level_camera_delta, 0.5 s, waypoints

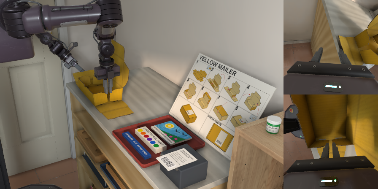R -157 678 1442, 0 100 1, 88 -1 47, 10. L -327 731 1792, 73 67 -17, 13 -38 -92, 54. Base. Camera 748, 0 44 90, 100 0 0

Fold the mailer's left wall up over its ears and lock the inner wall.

R501509498500500500503 L533422453514486509501 B500500500
